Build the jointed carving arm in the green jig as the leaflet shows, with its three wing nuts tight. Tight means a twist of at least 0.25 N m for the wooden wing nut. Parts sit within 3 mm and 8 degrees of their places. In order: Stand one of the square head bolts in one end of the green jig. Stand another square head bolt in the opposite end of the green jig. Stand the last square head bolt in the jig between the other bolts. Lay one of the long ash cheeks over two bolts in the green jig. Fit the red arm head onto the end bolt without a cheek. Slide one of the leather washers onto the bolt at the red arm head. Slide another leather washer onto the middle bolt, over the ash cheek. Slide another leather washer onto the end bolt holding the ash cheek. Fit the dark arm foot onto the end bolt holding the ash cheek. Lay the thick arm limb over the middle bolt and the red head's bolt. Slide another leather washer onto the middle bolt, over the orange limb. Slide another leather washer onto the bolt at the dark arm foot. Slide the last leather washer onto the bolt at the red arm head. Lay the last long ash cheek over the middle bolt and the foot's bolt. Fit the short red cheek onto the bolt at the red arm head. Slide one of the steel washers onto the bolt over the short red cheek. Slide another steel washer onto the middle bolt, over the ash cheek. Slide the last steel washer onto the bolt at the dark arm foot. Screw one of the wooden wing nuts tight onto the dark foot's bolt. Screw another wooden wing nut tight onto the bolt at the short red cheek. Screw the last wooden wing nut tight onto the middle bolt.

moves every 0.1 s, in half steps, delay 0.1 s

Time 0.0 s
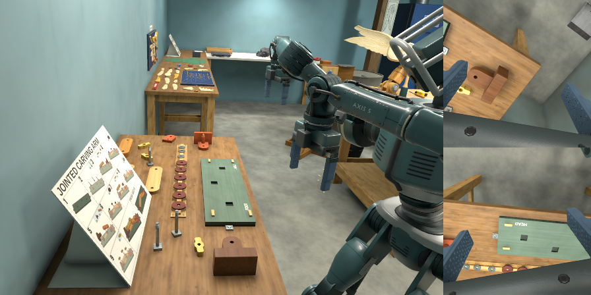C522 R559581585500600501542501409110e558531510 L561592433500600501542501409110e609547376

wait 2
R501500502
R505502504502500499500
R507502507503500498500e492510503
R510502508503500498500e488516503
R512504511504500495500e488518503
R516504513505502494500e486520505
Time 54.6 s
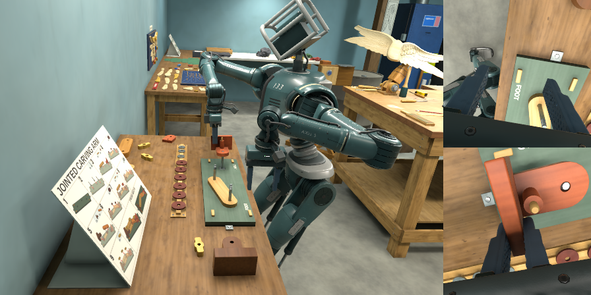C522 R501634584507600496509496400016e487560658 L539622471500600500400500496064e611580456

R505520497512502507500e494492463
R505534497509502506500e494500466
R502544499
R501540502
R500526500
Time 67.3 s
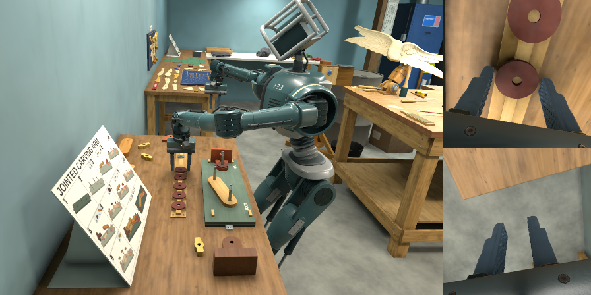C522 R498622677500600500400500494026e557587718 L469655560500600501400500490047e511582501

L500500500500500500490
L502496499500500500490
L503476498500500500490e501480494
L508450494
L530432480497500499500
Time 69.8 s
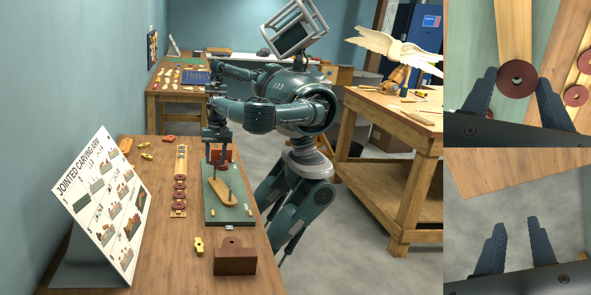C522 R498622677500600500400500494026e558586718 L504634535501600490401500490046e531567472

L500526500498500501500
L499536503
L500540500511502502500
L499538498521500503500
L501538497517500500500
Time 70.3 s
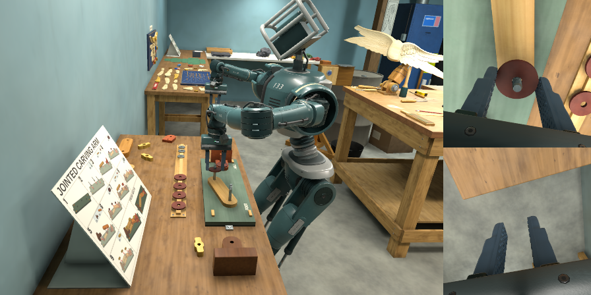C522 R498622677500600500400500494026e558586718 L504642536500600495400500490046e533573470

L500536500
L500530500
L500520500
L500510500
hold
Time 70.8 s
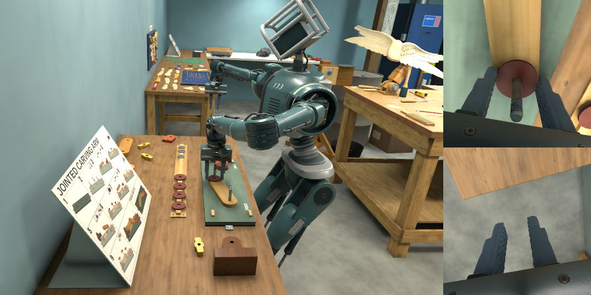C522 R498622677500600500400500494026e558586718 L504650535500600500400500490046e534577469

hold
L500500500500500500514
hold
hold
hold
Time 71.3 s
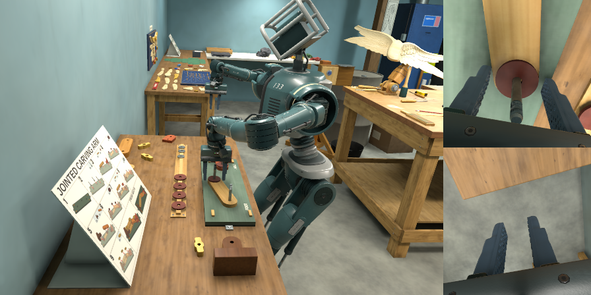C522 R498622677500600500400500494026e558586718 L504650535500600500400500490060e534577469

L500484500e499486498
L500458500e503472498
L497430499500500500506e507462495
L493410497
L473414489
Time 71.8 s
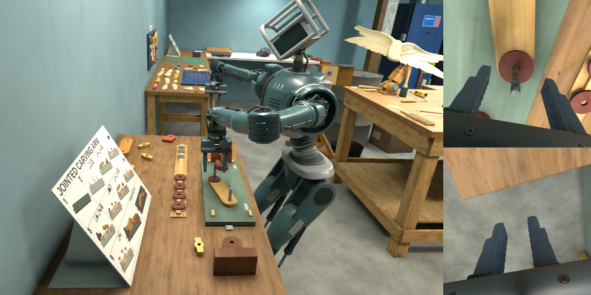C522 R498622677500600500400500494026e558587718 L503636535500600500400500490060e535570468

L440436476
L419480466
L416532465
L419564466e476524519
L423572468
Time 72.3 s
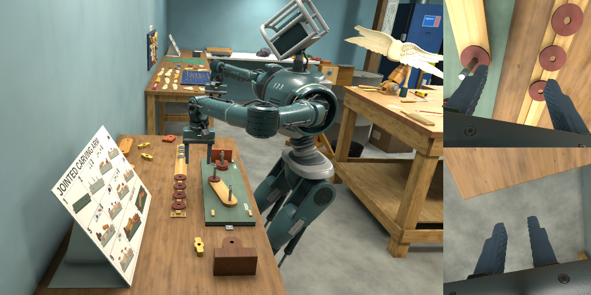C522 R498622677500600500400500494026e558587718 L483635527501600501400501490066e532570471

L435562472
L455546480
L475528488
L489512495
hold
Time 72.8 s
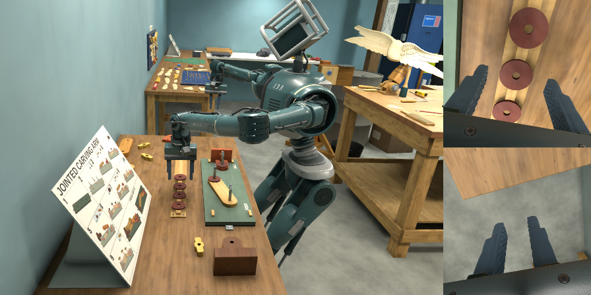C522 R498622677500600500400500494026e557587718 L473645522500600501400500490066e528575474

hold
L499522513
L497542524501500502492
L498546518
L500536507
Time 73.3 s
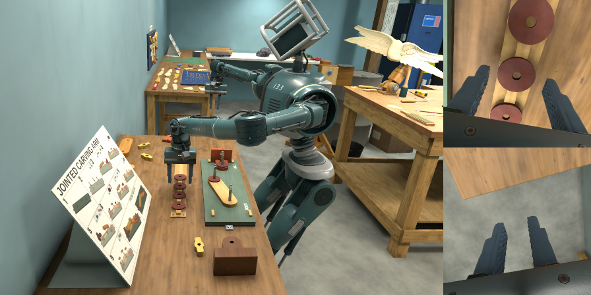C522 R498622677500600500400500494026e557587718 L472652526500600501400500490058e526579476

L499520503
hold
hold
L500500500500500500460
L500500500500500500460
L500500500500500500460
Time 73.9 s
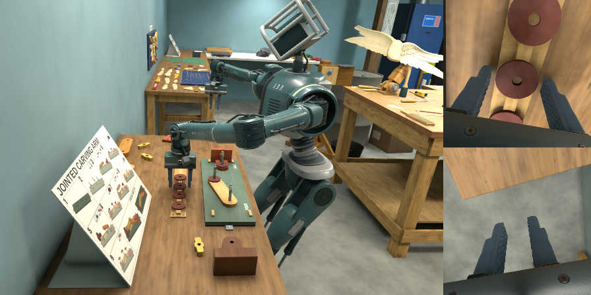C522 R498622677500600500400500494026e557587718 L472655526500600501400500490053e526580477

L500500500500500500460
L500496500500500500490
L503476498500500500490
L510450493500500500490
L530432484e529460471
